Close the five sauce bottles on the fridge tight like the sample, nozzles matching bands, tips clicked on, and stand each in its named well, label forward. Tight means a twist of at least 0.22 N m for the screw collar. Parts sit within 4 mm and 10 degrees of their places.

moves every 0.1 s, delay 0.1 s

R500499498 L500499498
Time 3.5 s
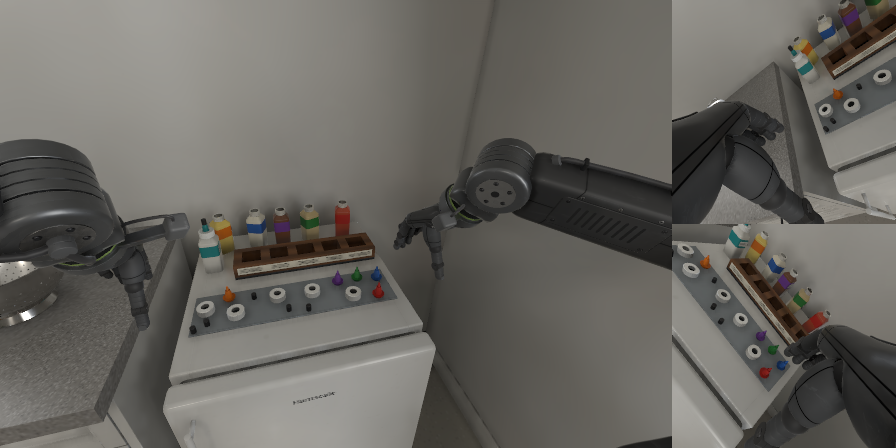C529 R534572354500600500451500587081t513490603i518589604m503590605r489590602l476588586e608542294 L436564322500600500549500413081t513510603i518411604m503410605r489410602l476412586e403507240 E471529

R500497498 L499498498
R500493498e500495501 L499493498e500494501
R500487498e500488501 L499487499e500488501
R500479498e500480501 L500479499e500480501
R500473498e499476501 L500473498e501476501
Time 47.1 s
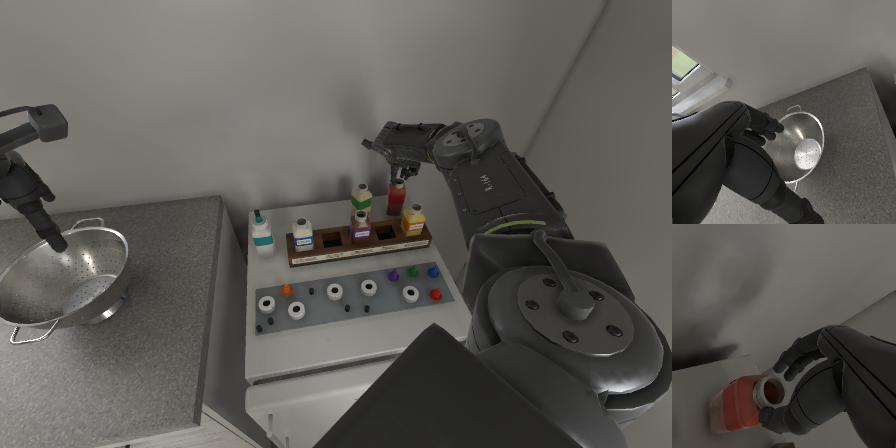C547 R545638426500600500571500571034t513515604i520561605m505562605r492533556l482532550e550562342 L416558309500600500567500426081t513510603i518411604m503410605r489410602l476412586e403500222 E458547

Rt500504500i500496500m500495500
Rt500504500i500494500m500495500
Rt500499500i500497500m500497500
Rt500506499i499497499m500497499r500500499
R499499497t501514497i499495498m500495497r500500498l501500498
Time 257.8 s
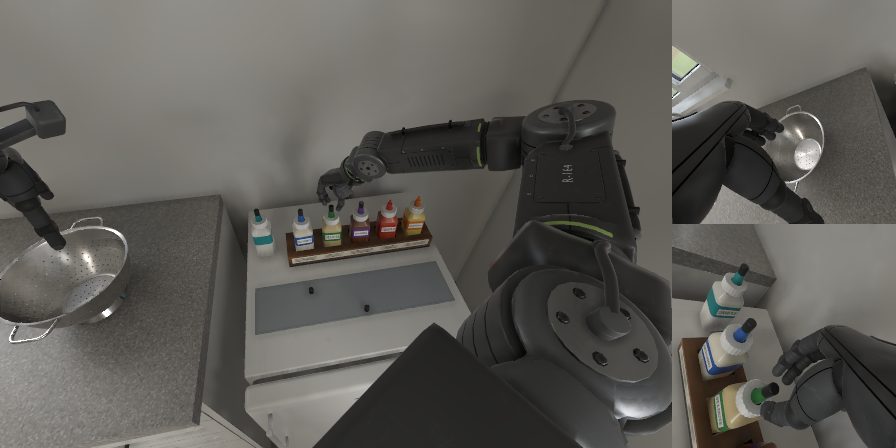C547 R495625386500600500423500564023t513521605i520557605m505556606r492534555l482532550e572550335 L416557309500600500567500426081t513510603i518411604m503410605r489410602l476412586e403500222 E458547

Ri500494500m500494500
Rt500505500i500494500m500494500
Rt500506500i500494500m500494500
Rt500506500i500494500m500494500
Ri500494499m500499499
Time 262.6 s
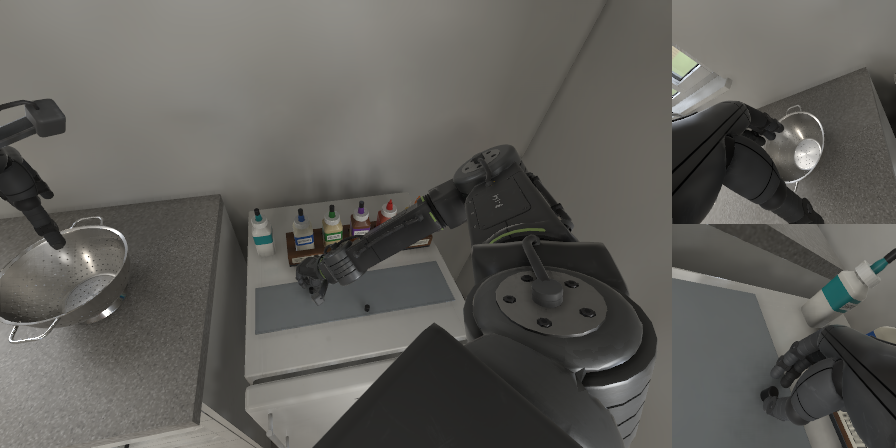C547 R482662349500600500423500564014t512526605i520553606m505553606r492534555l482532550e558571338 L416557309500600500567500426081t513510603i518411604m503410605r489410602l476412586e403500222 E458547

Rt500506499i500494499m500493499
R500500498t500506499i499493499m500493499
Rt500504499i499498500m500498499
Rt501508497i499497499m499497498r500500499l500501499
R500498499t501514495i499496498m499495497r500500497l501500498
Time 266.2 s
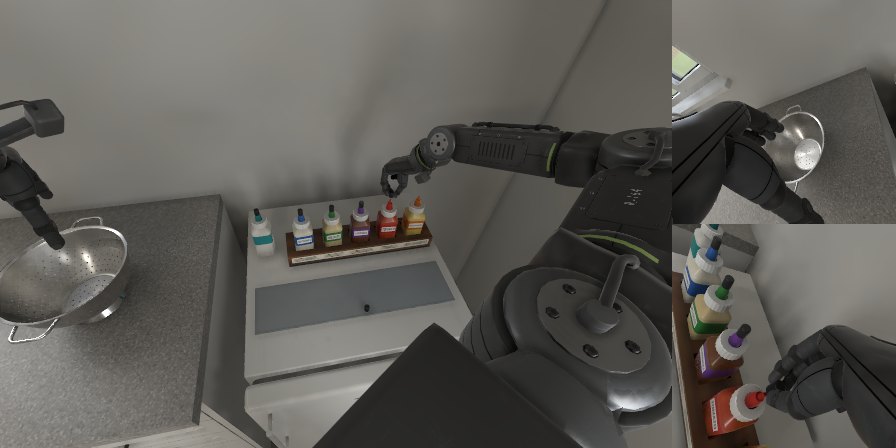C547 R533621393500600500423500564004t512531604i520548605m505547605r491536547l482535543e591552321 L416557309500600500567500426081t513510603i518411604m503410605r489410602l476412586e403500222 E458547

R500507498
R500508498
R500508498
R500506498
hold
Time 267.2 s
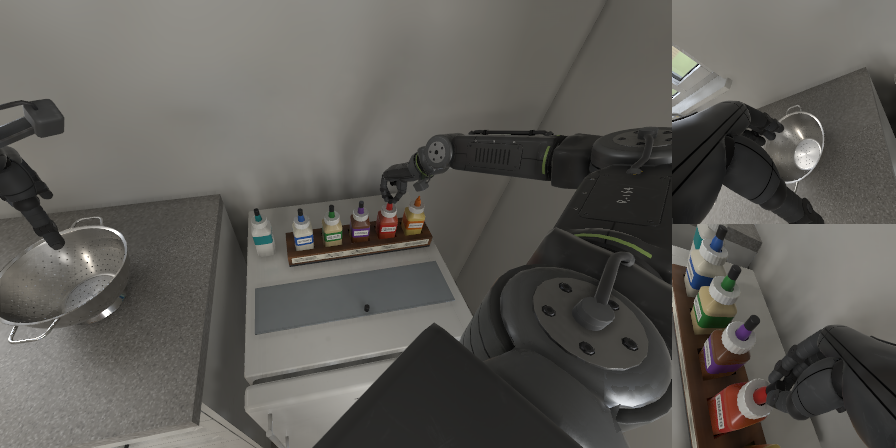C547 R534626393500600500423500563004t512531604i520548605m505548605r491536547l482535543e589552322 L416557309500600500567500426081t513510603i518411604m503410605r489410602l476412586e403500222 E458547

R500499499500501500500i500501500m500501500
R500498498t500498500i500502500m500501500
R500495498t500498500i500502500m500502500
R500489497t500495500i500506500m500506500r500500501l500499501
R502485496t500490500i500511500m500512500r500498503l500500502
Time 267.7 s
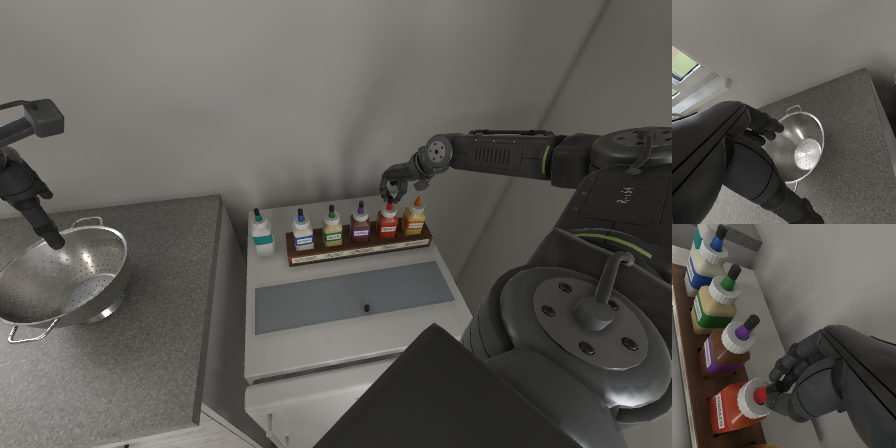C547 R534625393500600500423500564010t512528605i520551605m505550606r491536547l482535543e590552322 L416557309500600500567500426081t513510603i518411604m503410605r489410602l476412586e403500222 E458547

R508487491t501490500m500511500r500499505l500499503
R514494487r500499503l501498505
R513500488
R508504492r500500502l500500501
R502508497t500499500l500500502
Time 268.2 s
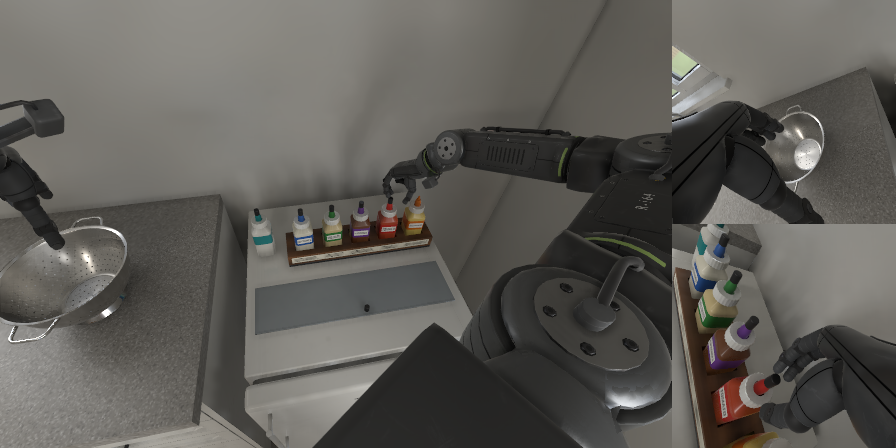C547 R538622390500600500423500564032t513517605i520561605m505562606r491534552l482533548e594551318 L416557309500600500567500426081t513510603i518411604m503410605r489410602l476412586e403500222 E458547

R500511500
R500510498r500500502
R500509497i499503501
R501508499
R501508501i500504501m501503501r500500501
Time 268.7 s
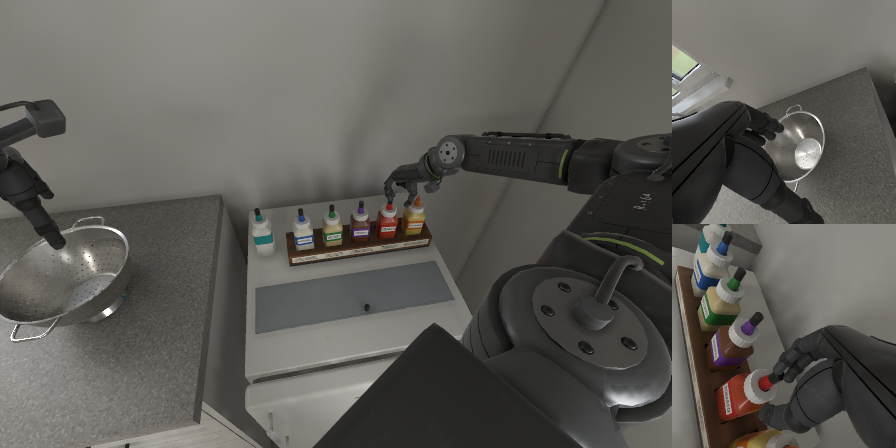C547 R538623390499600501423498564031t513517605i520560605m505560604r491534554l482533550e593552319 L416557310500600500567500426081t513510603i518411604m503410605r489410602l476412586e403500223 E458547

R503508502
R504507502i500505501m501504501
R503501500m500505502
R501495498i500506502
R500494498
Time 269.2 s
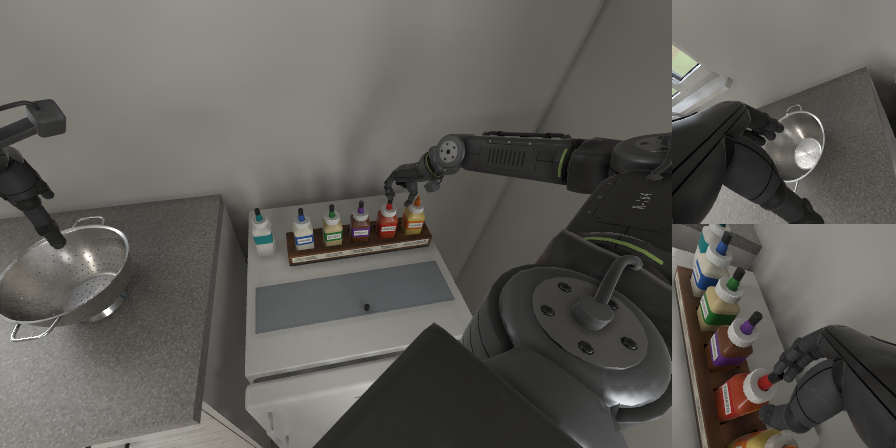C547 R538623391499600501423499564032t513517605i520561605m505562605r491534555l482533550e594552319 L416557310500600500567500426081t513510603i518411604m503410605r489410602l476412586e403500223 E458547

Rm500503501
Ri500498500m500499500
Ri500497499m500498499
Ri500497499
hold
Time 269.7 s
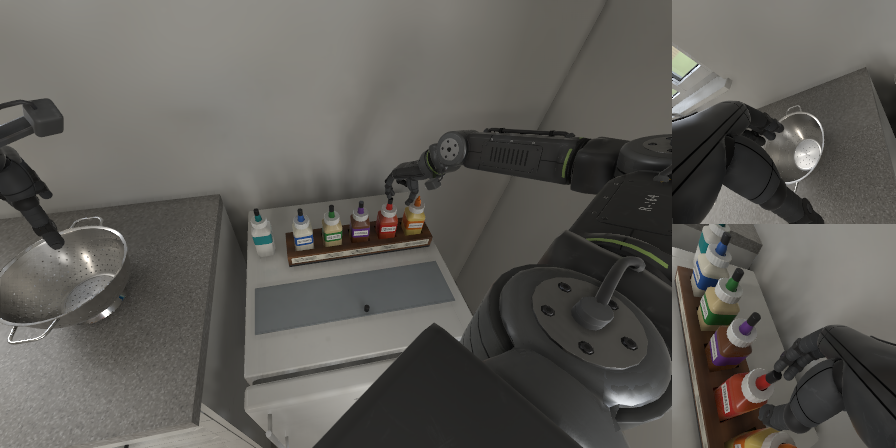C547 R538622389500600500423500564034t513517605i520563606m505563606r491534555l482533550e594551317 L416557309500600500567500426081t513510603i518411604m503410605r489410602l476412586e403500222 E458547

hold
R500500500
R500500499
hold
hold
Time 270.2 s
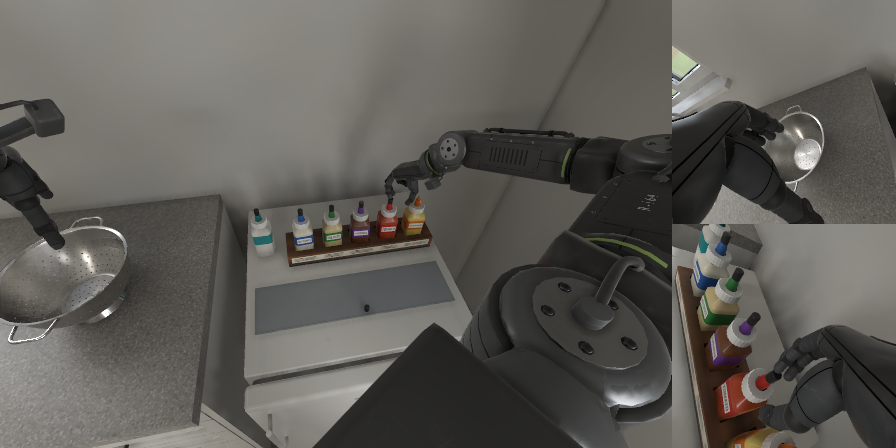C547 R538622390500600500423500564033t513516605i520562605m505563605r491534555l482533550e594551317 L416557309500600500567500426081t513510603i518411604m503410605r489410602l476412586e403500222 E458547

hold
hold
R491500505t500503500i500497500m500497500
R484501511t500505500i500495500m500495500
R484508511i500495500m500495500
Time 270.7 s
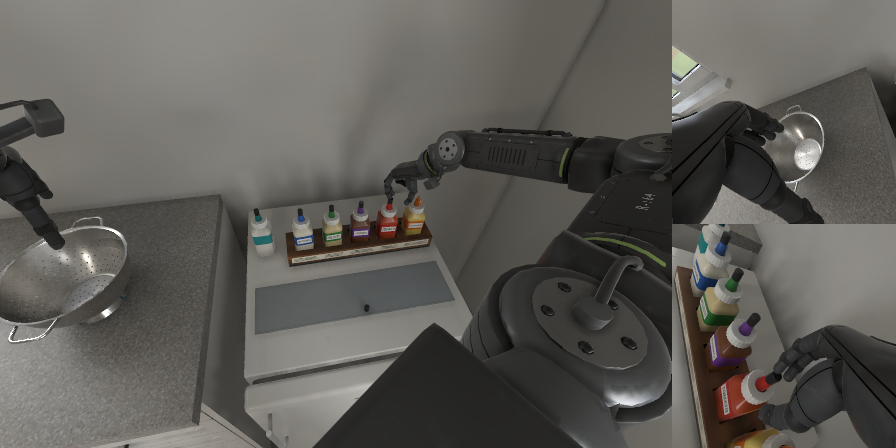C547 R536622391500600500423500564028t513519605i520560605m505560605r491534555l482533550e592551320 L416557309500600500567500426081t513510603i518411604m503410605r489410602l476412586e402500222 E458547

R490513506t500504500i500494500m500495500
R497512501t500504500i500494500m500495500
Rt500504500i500494500m500495500
Rt500504500i500494500m500495500
Rt500505500i500494500m500495500
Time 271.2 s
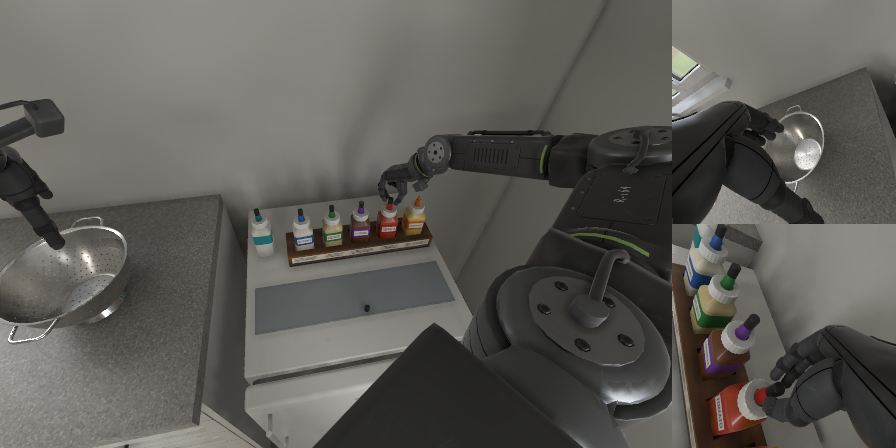C547 R533626393500600500423500564014t513525605i520551606m505552605r491534555l482533550e589552323 L416557309500600500567500426081t513510603i518411604m503410605r489410602l476412586e403500222 E458547

Rt500505500i500494500m500495500
Rt500505500i500493500m500495500
Rt500502500i500498499m500495500
Rt500504499i499496498m500498499
R500498498t501511496i498494497m500496497r500500499l501500499
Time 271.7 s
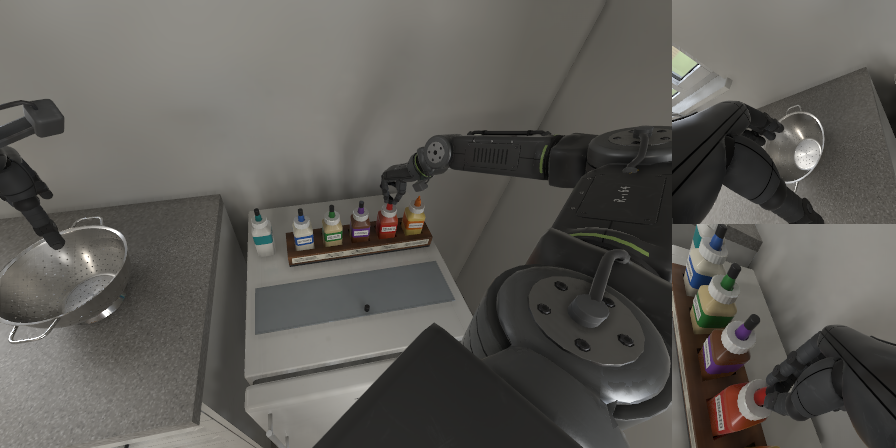C547 R533626393500600500423500564006t513527605i520545606m505547606r491534555l482533550e589552323 L416557309500600500567500426081t513510603i518411604m503410605r489410602l476412586e403500222 E458547

Rt502517494i498494497m500495497r500500497l501500498
R500495498t502517494i498494497
R500492498i498494497m499494497r500500498l501500498
Rt503518494i499494497r500500498l501500498
Rt504519493i499494497m499493496r500500498
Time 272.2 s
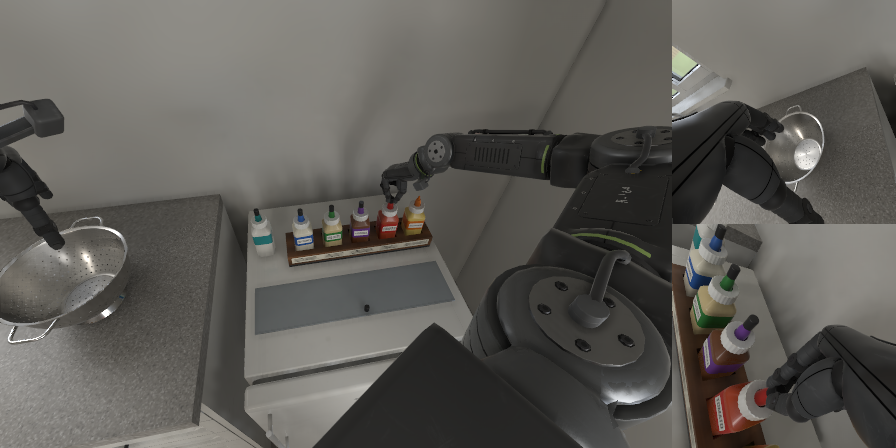C547 R533625393500600500423500564004t511528605i520543606m505547605r491534552l483533548e589552322 L416557309500600500567500426081t513510603i518411604m503410605r489410602l476412586e403500221 E458547

Ri498494497r500500498l500500498
Ri498494497r500500498l500500498
hold
Rt504517494i498494497r500501498l500501498
R499500498t502509497i499497499m500496498r500500499l500500499
R499503498t499500500i500501500m500499500r500500501l500500501
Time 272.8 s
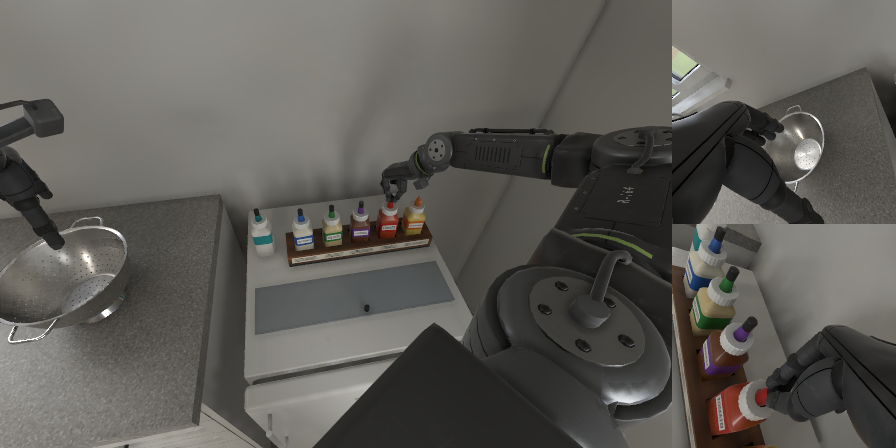C547 R533625393500600500423500564003t512529605i520543606m505547605r492534549l482534544e589552322 L416557309500600500567500426081t513510603i518411604m503410605r489410602l476412586e403500221 E458547

R500505498t500499500m500501500
R500503498500499500500t500499500i500502501m500502500
R500495498t501499500i500503501m500503500
R500486499t501499500i500505501m500503500
R500480497t501493499i499513499m500508500r500500502l500500501
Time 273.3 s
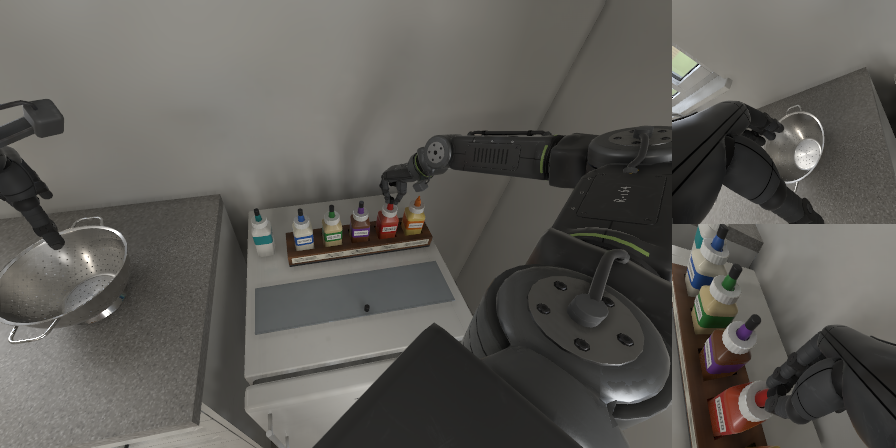C547 R533626393500600500422500563009t511525605i520545606m505549605r492534550l482533545e589552322 L416557309500600500567500426081t513510603i518411604m503410605r489410602l476412586e403500222 E458547

R499479494t501492499i500515497m500509500r500500504l500500502
R495488483t501495500i500513499l500500502
R491503469t500499500i501506500m501503500l500500502
R487520455t500501500r500500502
R484533444500500500500i500498500l500500501e509501488
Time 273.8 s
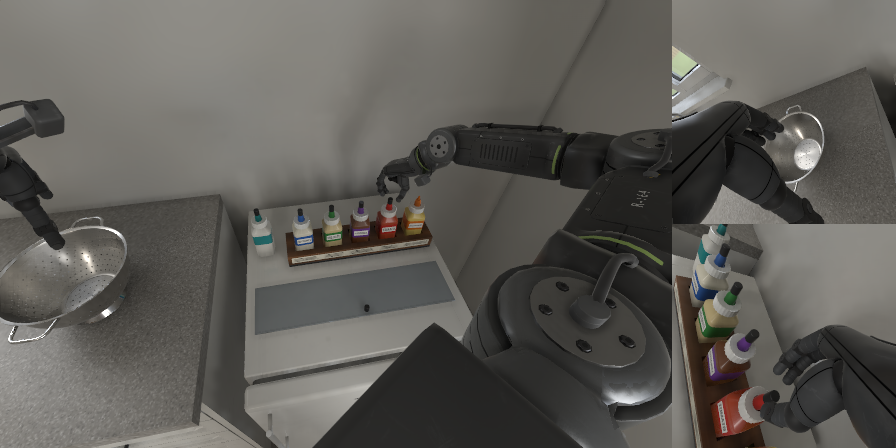C547 R531622387500600500422500563028t512519605i520560606m505558605r492534554l482533548e593551318 L416557309500600500567500426081t513510603i518411604m503410605r489410602l476412586e403500222 E458547

R482541439l501500501e505504491
R481545436l501499502
R481546436500500500500l500500501
R481548435l500500501
R481546437
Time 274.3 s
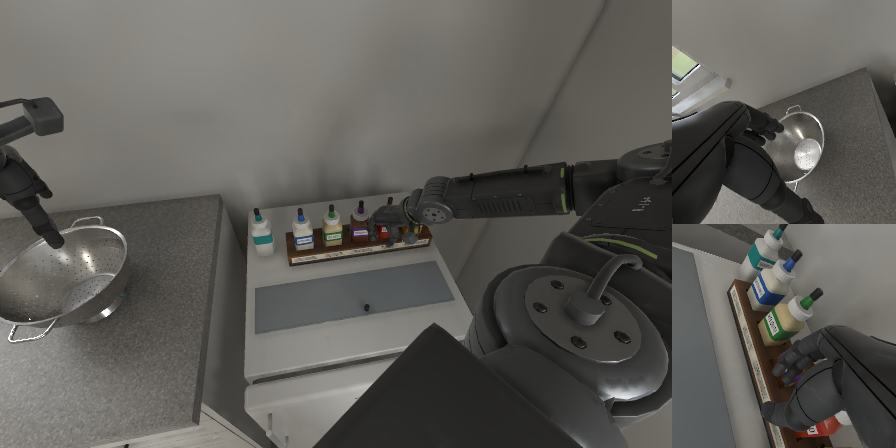C547 R524640361501600500423501563026t512520604i520558606m506558605r492534555l482533550e594553317 L416557309500600500567500426081t513510603i518411604m503410605r489410602l476412586e403500222 E458547

R481544439
R483537447500500501500e472510526
R487528460e476511521
R492518474e485511511
R496508487
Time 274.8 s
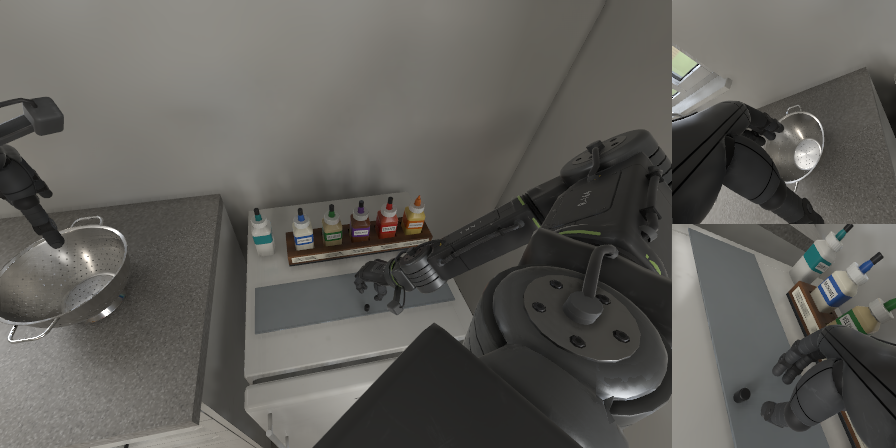C547 R518656340501600500423500563026t512520604i520558606m506558605r492534555l482533550e586556325 L416557309500600500567500426081t513510603i518411604m503410605r489410602l476412586e403499222 E458547

hold
hold
hold
hold
R500507499t500505500i500494500m500495500
R500513499
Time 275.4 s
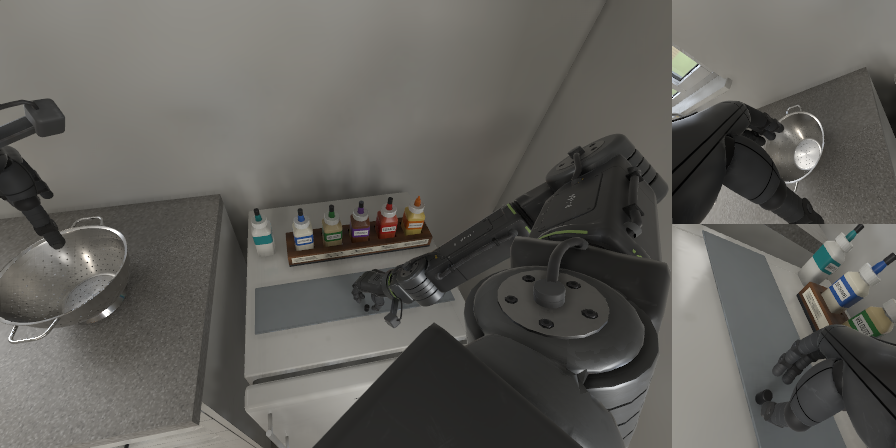C547 R517658337500600500423500563026t512520604i520558606m506558605r492534555l482533550e585558326 L416557309500600500567500426081t513510603i518411604m503410605r489410602l476412586e403500222 E458547

R500516498t500505500i500494500m500495500
R500513499t500504500i500494500m500495500
R500508498t500504500i500494500m500495500
Rt500504500i500493500m500495500
Rt500504500i500493499m500495500
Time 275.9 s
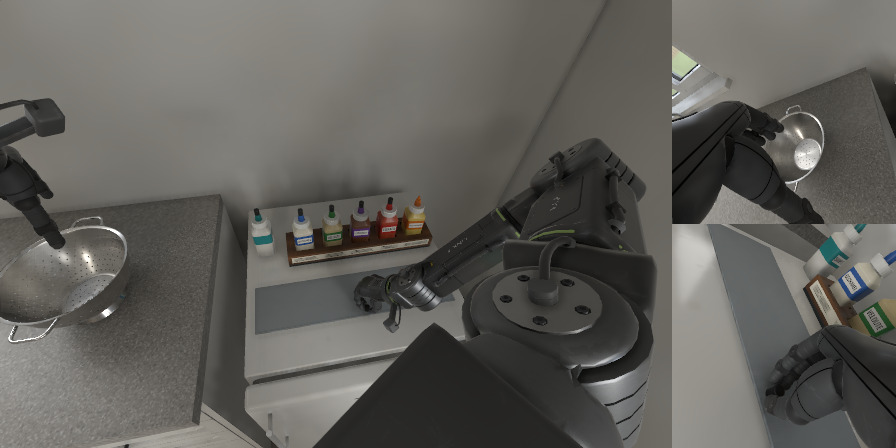C547 R517664337500600500423500563010t513527604i520549606m506550605r492534555l482533550e581561328 L416557309500600500567500426081t513510603i518411604m503410605r489410602l476412586e403500222 E458547

Rt500501499i500497499m500499499
Rt500506498i499498498m499498498r500500499l500500499
Rt501511496i499497498m499496497r500500497l500500498
Rt501509498i499497499m500497499l501500498
R500498499t501507498l501500498
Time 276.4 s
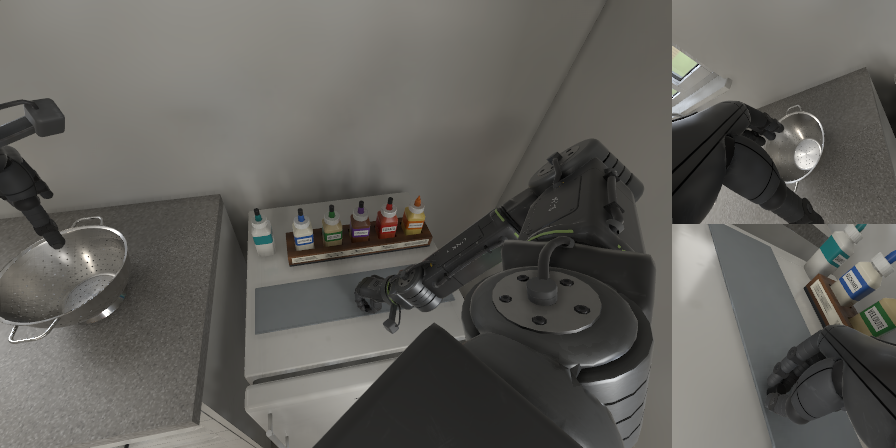C547 R517664337500600500423500563005t513529604i520545605m505548605r492534554l482533549e581561328 L416557309500600500567500426081t513510603i518411604m503410605r489410602l476412586e403500222 E458547

R500494501r500500498l501500498
R501487505m500496498r500500498
R503475518r500500498l500500498
R505463532
R510455548r500500498l500500498
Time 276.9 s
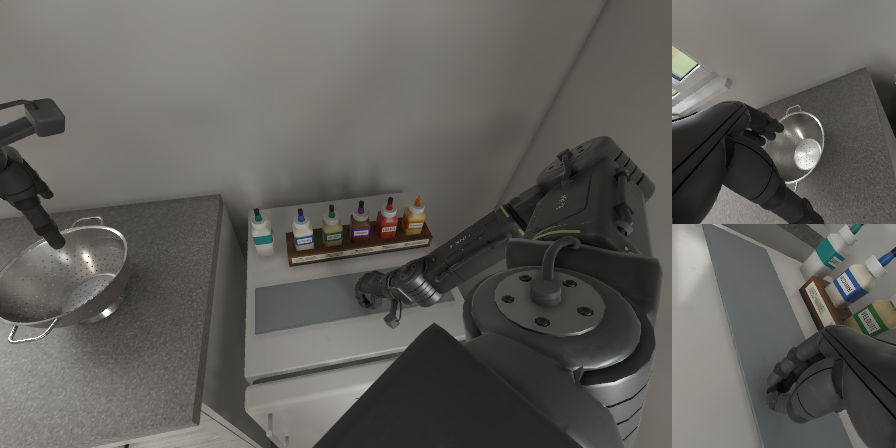C547 R517660339501600500423500564005t513529604i520545605m506548605r492533551l483533546e584559327 L416557309500600500567500426081t513510603i518411604m503410605r489410602l476412586e403500222 E458547

R514451558
R519450563
R523450563t501508497i499496498r500501499l500501499
R528451560t501509497i499495498m499495498
R533453556t501510497r500501499l500501499
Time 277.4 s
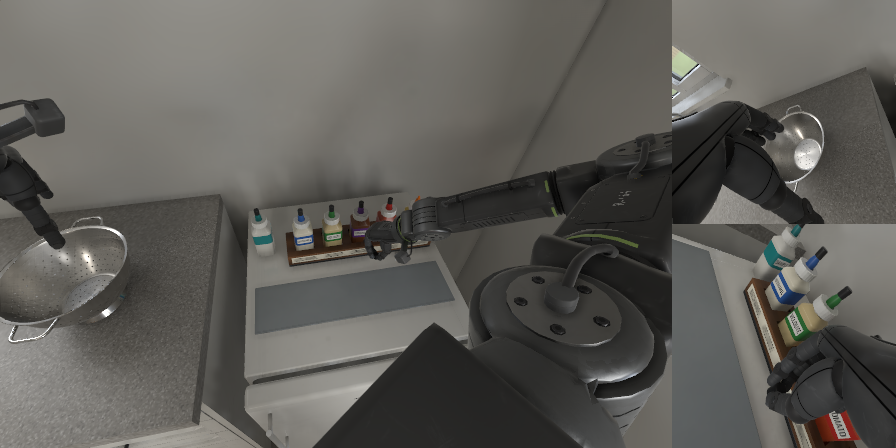C547 R525639366501600500423500564005t513529604i520545605m506548605r492534549l482534544e593550318 L416557309500600500567500426081t513510603i518411604m503410605r489410602l476412586e403500222 E458547

R539456553l500501499
R543460549i498495498r499501499
R547470545m500495498
R547480540
R540491531
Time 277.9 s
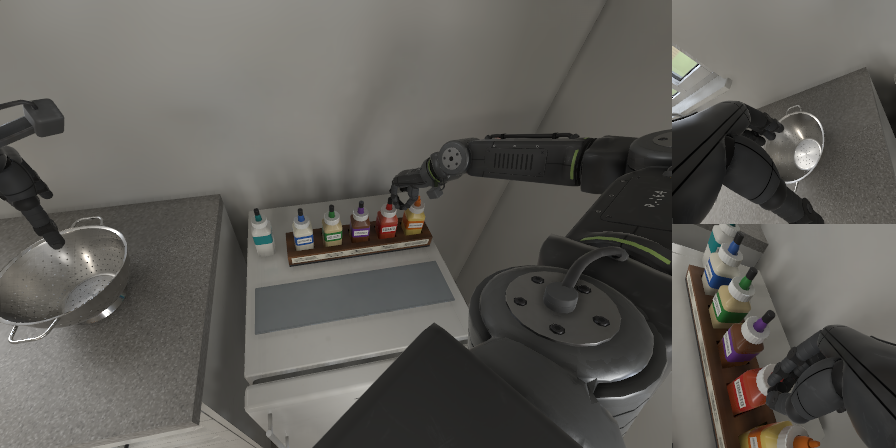C547 R543622389500600500423500564005t513530604i519545605m505548605r491535548l482535543e594549317 L416557309500600500567500426081t513510603i518411604m503410605r489410602l476412586e403500222 E458547

R529497521
R516500510
R507500503
Rt501508498r500501499
Rt500506498i500496498m500496498
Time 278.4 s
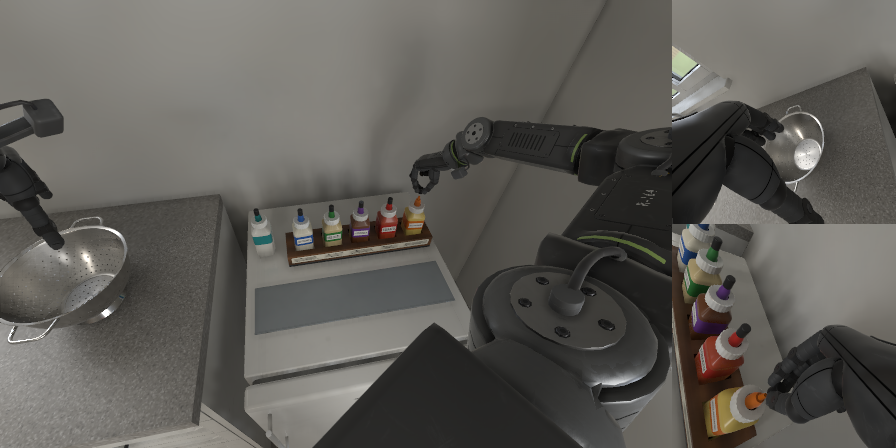C547 R552621397500600500423500563005t513530604i519545605m505548605r491535547l482535543e593550318 L416557309500600500567500426081t513510603i518411604m503410605r489410602l476412586e403500222 E458547

Rr500501500
Ri500497499
Rm500497499
hold
hold
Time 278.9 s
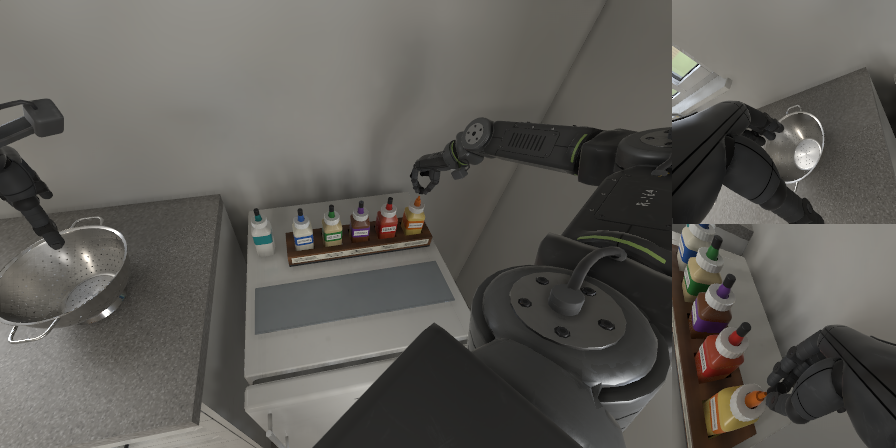C547 R553621397500600500423500563005t512529604i520545605m505548605r491536547l482535543e593550318 L416557309500600500567500426081t513510603i518411604m503410605r489410602l476412586e403500222 E458547

hold
R499501497
R499503497
R499506497
R499507498
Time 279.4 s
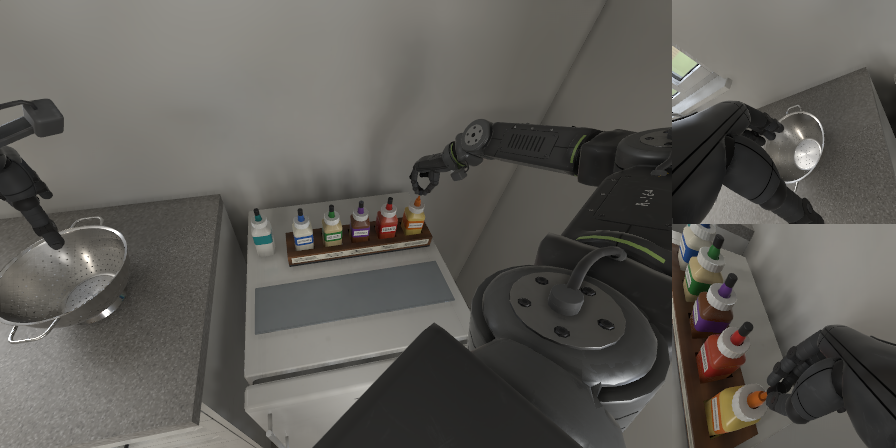C547 R552622396500600500423500563005t512529604i520545605m505548605r491536547l482535543e593550318 L416557309500600500567500426081t513510603i518411604m503410605r489410602l476412586e403500222 E458547

R499508498
R500507498
R500505498
hold
hold
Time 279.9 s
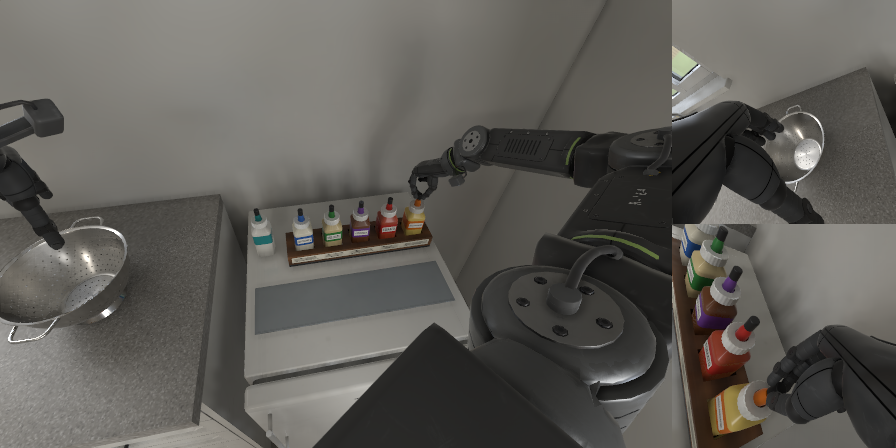C547 R552625396500600500423500563005t512529604i520545605m505548605r491536547l482535543e592550319 L416557309500600500567500426081t513510603i518411604m503410605r489410602l476412586e403500222 E458547

hold
R500499498500499500500t501505499
Rt500502500i500499500m500499500
Rt500499500i500501500m500501500
R500499499500501500500t500499500i500502500m500501500
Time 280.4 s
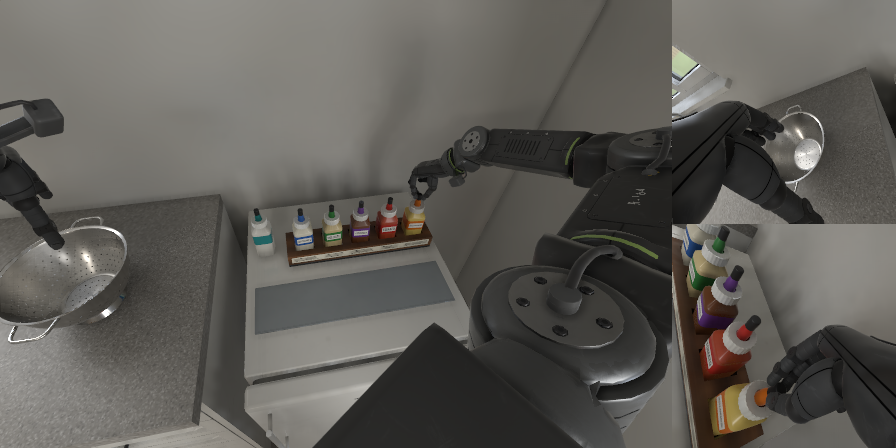C547 R552626396500600500422500563007t512528604i521546605m505549606r491536547l482535543e592550319 L416557309500600500567500426081t513510603i518411604m503410605r489410602l476412586e403500222 E458547

R499498499t500498500i500502500m500502500
R500495498t500498500i500503500m500503500
R501490498t500494500i500507500m500506500r500499501l500500501
R504485497t500489500i500514500m500511500r500500503l500499503
R510487492t500491500r500498505
